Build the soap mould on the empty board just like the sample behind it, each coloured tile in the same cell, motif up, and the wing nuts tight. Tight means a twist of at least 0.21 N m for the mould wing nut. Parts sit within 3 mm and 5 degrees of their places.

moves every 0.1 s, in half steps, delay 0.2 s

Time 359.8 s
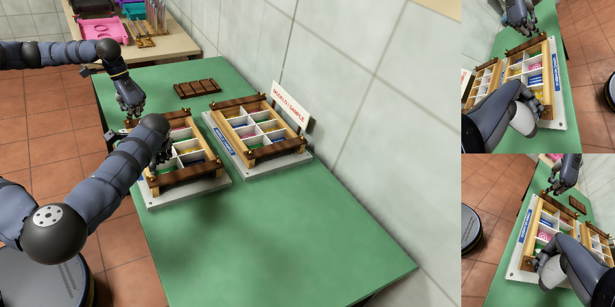C543 R457675411505598483474518595000t521544580i517548624m506544574r490540566l478539559e437618323 L426675471485598510417482553000t521456580i517452624m506456575r490460566l478461560e343645507

R501512501501458501500 L499512499500458500500
R500502500500490500500
hold
L499500499500500500500
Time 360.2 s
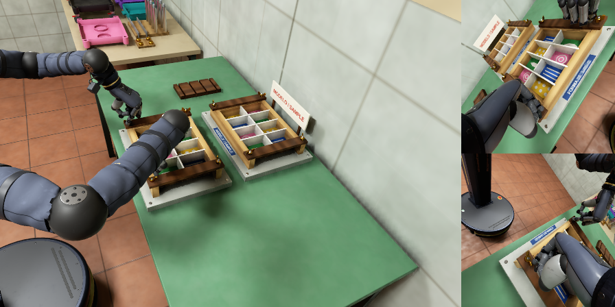C543 R458678412513599489424517563000t521544580i517548624m506544574r490540566l478539559e441621334 L425678470482598499402482496000t521456580i517453624m506456575r490460566l478461560e342652505

hold
hold
R510500490500540500500 L487500502500540500500
R516500480500580500500 L477500503500580500500
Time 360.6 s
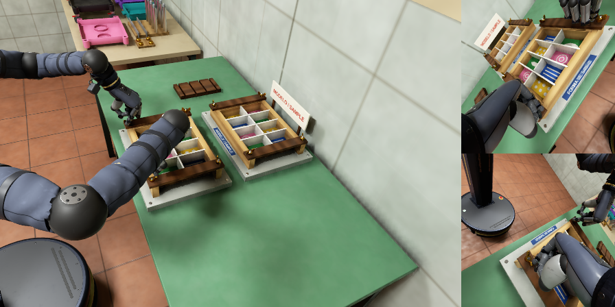C543 R458678412513598489424518563000t521544580i517548624m506544574r490540566l478539559e441621334 L425678469482598499402482496000t521456580i517453624m506456574r490460566l478461560e342652505

R509500473500592500500 L478498512500592500500
R499500472500592500500 L485498519500592500500
R491500475501594499500e472488437 L492500526500594500500
R482500478501594499500e472486446 L501500525500594500500
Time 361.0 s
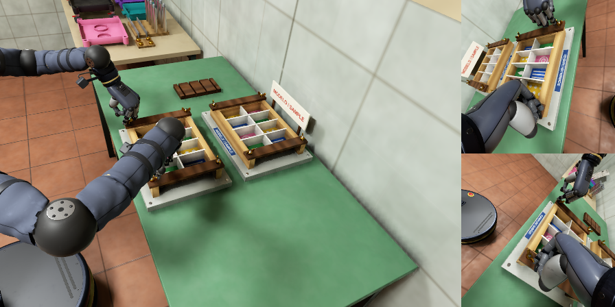C543 R460678408507598483461518590000t521544580i517550625m506544574r490540566l478539559e438620324 L422678471484598508411482541000t521456580i517451625m506456575r490460566l478461560e339650508

R477500486500590500500e481490462 L509500522499590501500
R476502494500588500500 L516500518500588500500
R479502505500588500500i501496499 L520500511500590500500i500502499
R479500513500584500500 L521500501500584500500i500502499e562456455
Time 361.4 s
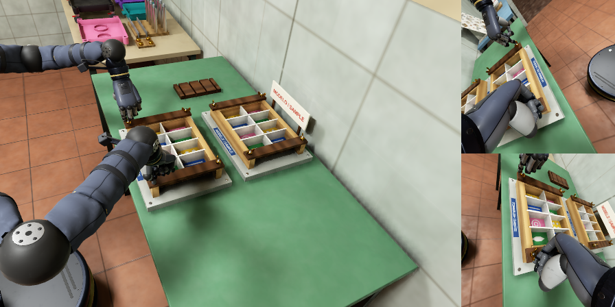C543 R457678404495598483529518594000t521544580i517550625m506544574r490540566l478539559e432618313 L422678475492598516459482589000t521456580i517451625m506456574r490460566l478461560e345646506

R486492515500526500500i501496499 L516490498500526500500e527462487
R495480511500454500500 L507478498500454500500e482486525
R502476510500416500500 L500476497500416500500
R507484515500408500500i500501500 L497486489500406500500i500499501
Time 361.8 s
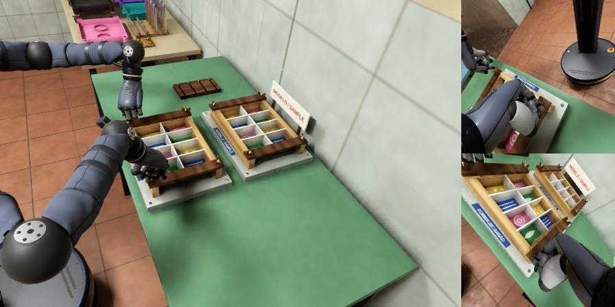C543 R453678405487598488569518570000t521544580i518546624m506544574r490540566l478539559e433618314 L426678476501598518505482598000t521456580i518455623m506456575r490460566l478461560e354638500

R513494521500406500500i499502501 L499496480500406500500
R516500521500404500500 L502500477500404500500
R516504521500400500500e527504556 L501502476500402500500
R512510517500396500500e526504563 L498510482500398500500i500499500
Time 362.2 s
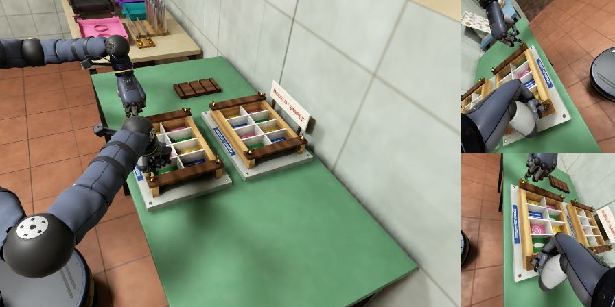C543 R455674408498598482511518598000t521544580i518546624m506544574r490540566l478539559e434618317 L426674474489598515442482580000t521456580i517453624m506456574r490460566l478461560e346641507

R506520508501392499500 L496522490499392499500
R506522497501428499500 L490522499499428499500
R512512487500510500500 L482512502500510500500
R514502477500572500500 L478504506501572501500
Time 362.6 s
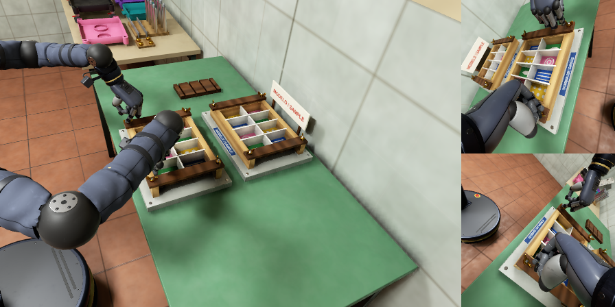C543 R458677412511598486438518577000t521544580i517548625m506544574r490540566l478539559e440620330 L425677469482598503403482516000t521456580i518452624m506456575r490460566l478461560e342644509

R506500470500590500500 L480498512500590500500
R495502470500594500500e471486431 L489498520499592501500i499497501
R487502476500594500500 L498500526499594501500
R481500482500592500500 L505500524500592500500
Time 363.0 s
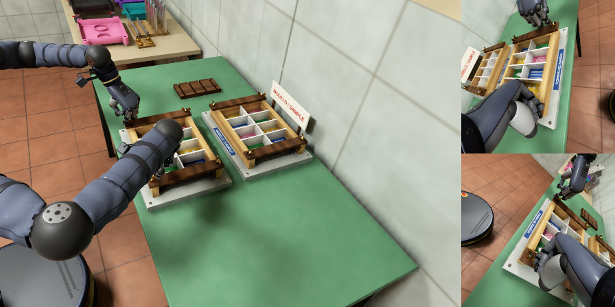C543 R460678408506598483467518593000t521544580i517550625m506544574r490540566l478539559e437620323 L421678471485598509414482547000t521456580i517450625m506456575r490460566l478461560e338644511

R477500489500590500500 L513500521500590500500
R476502499500590500500 L522500518500590500500i499500500
R479502510500590500500 L527500509499588499500i499501500
R485498516500566500500i501496499 L524496498499566501500i500501500
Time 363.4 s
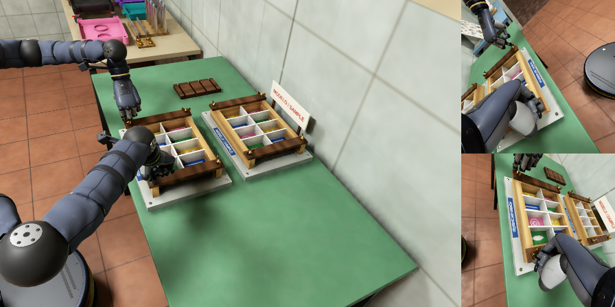C543 R456678403493598483535518592000t521544580i517551625m506544574r490540566l478539559e432618312 L422679476493598517465482592000t521456580i517449625m506456574r490460566l478461560e345641507

R490486513500496500500i501496499 L513484495500496500500i500503499
R496476510500434500500e498488496 L504474496500434500500i500503499e472500529
R503478511500410497500i500499500e500490506 L498478493500410500500
R510488518501406499500i499501500e513498518 L498490484500408500500i500499500
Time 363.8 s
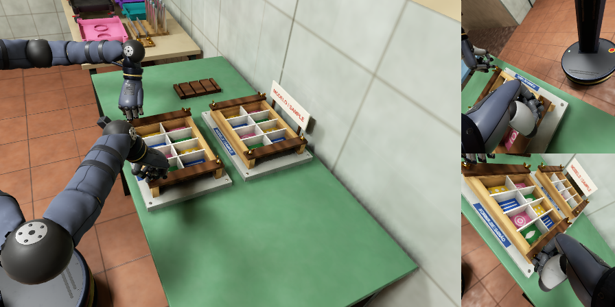C543 R453678405486598487570518569000t521544580i517548625m506544574r490540566l478539559e433618314 L426678476500598518506482598000t521456580i517453624m506456575r490460566l478461560e354637501

R516498521500406500500i499502501e521504536 L502498477500406500500
R518502522500402500500i500502501e525506549 L502502474500402500500
R513506521500398500500e526508557 L499504477499400499500
R507512513500396500500e526510566 L497514486499396499500
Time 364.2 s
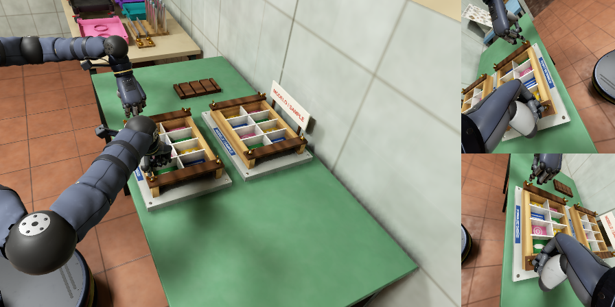C543 R456674409499598482504518598000t521544580i518546624m506544574r490540566l478539559e435617318 L426674473488598514437481575000t521456580i518455624m506456574r490460566l478461560e345639508

R504522504500398500500 L493524496500396500500
R508520494503458500500 L487518499500460500500
R515510481500540500500 L480506501500542500500
R512500473499584499500 L479500508500582500500
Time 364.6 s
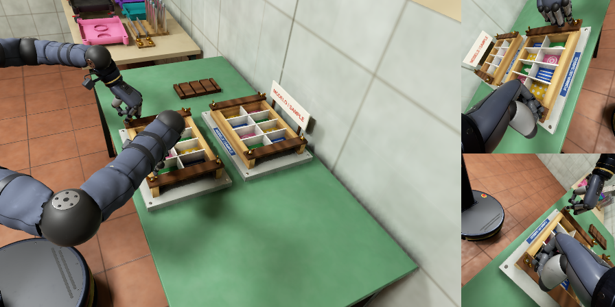C543 R458677412512598486434518572000t521544580i518547624m506544574r490540566l478539559e440620332 L425678470482598502402482509000t521456580i518455624m506456575r490460566l478461560e341642510

R502498472501592499500 L482498516500592500500
R492500473501594499500e471486434 L491500524499592501500
R485500478500594500500 L499500527499592501500i499498501
R478500485500592500500i500498499 L509500522500592500500
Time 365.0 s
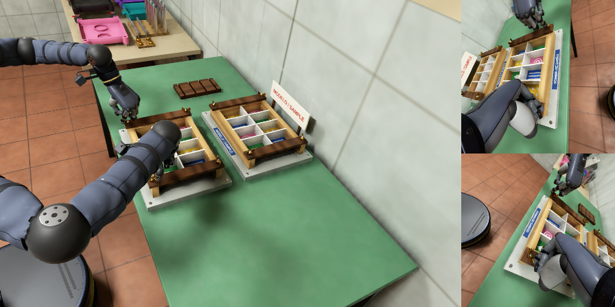C543 R460679408506598483466518592000t521544580i517549625m506544574r490540566l478539559e436620321 L422678471484598509413482546000t521456580i518454624m506456575r490460566l478461560e338642512

R474500492500590500500i500497499 L516498518500590500500
R476500502500588500500 L520498508499590501500i499497501
R479500510500588500500 L523498499499590501500
R486494515501540499500 L518492495499542499500
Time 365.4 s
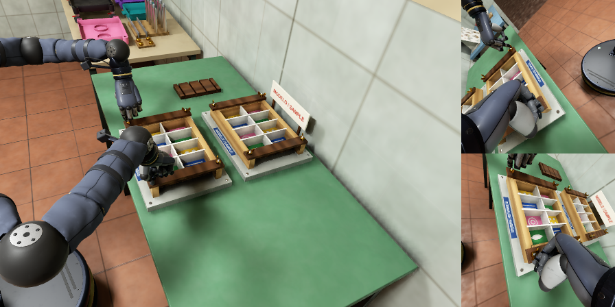C543 R456679404492598484542518589000t521544580i517548624m506544574r490540566l478539559e432618312 L423679477495598518471481594000t521456580i517453624m506456575r490460566l478461560e346639507

R495482511501466499500 L508480497500466500500i499496501
R499476510500420500500 L500476494500420500500
R506482514500408500500i500501500 L498482487500408500500i499496501
R512492520500406500500i500501500 L501492482500406500500i500498501
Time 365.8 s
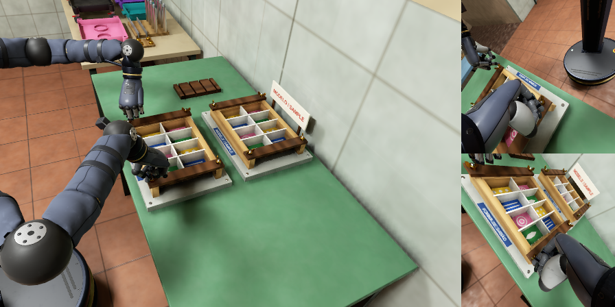C543 R453677405489598486561518577000t521544580i517546624m506544574r490540566l478539559e432618314 L426677477499598518494482598000t521456580i517453624m506456575r490460566l478461560e353636502

R516500521500404500500e524496542 L502500477500404500500
R518502522501402499500e525496555 L501504476499402499500i500499500e479548499
R513506518501398499500e526506563 L498508479499398499500i500501500e487576479
R504520510500390500500e524516567 L494520489500390500500e491562478
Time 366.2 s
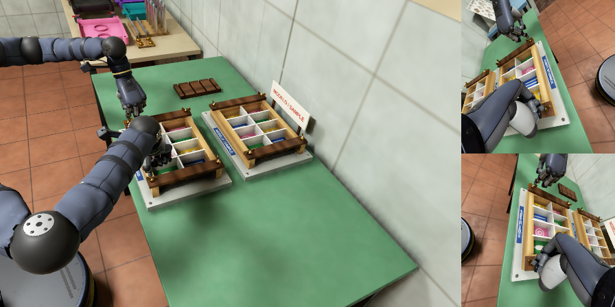C543 R456675409500598482496518598000t521544580i518545624m506544574r490540566l478539559e435618319 L426675473487598513431481570000t521456580i517451625m506456575r490460566l478461560e344639509

R503524503500402500500e518514559 L496522499500404500500
R500514500500448500500 L497514500500448500500
R500502500500486500500 L499504499
hold
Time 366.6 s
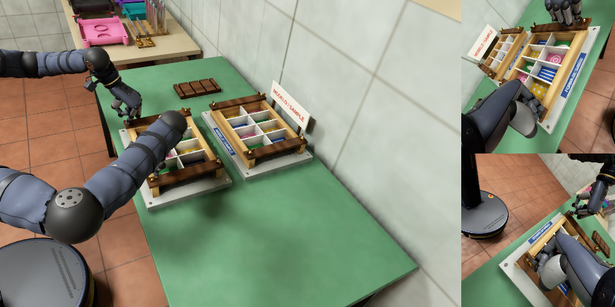C543 R458678412513598488428518567000t521544580i518545624m506544574r490540566l478539559e441620333 L425678470483598500402483503000t521456580i517452625m506456574r490460566l478461560e342652505

L500500500500500500500
R503502497500514500500 L496500502500514500500
R511502488500550500500 L486500503500552500500
R515500478500582500500 L479500505500582500500
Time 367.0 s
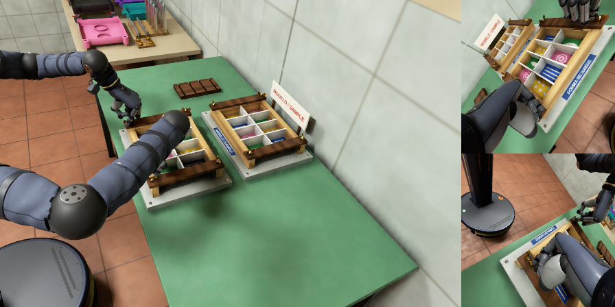C543 R458678412513598489424517563000t521544580i518545624m506544574r490540566l478539559e441620334 L425678469483598499402483496000t521456580i517452625m506456574r490460566l478461560e342652504

R508498472500592500500 L479500513500592500500
R498500470499594499500 L486500520500592500500
R488500475500594497500e472484437 L495500526499592501500
R481500482501592499500 L503500525499592501500
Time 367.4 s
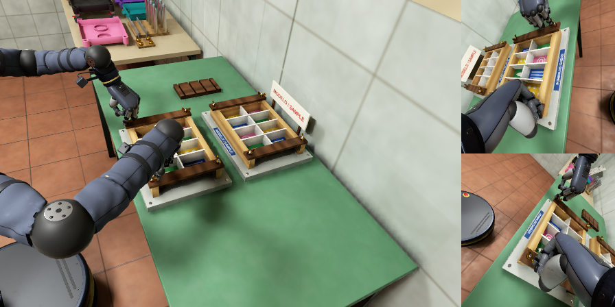C543 R460679408506598483466518592000t521544580i518547624m506544574r490540566l478539559e437620323 L422679471485598509413482546000t521456580i517450625m506456575r490460566l478461560e339651508

R476500491501590501500 L510500521500590500500i500503499
R474502498500588500500 L519500518500588500500i500503499
R479502508500588500500 L524500509500588500500i500503499
R485498513500572500500 L520498499500572500500e553456465
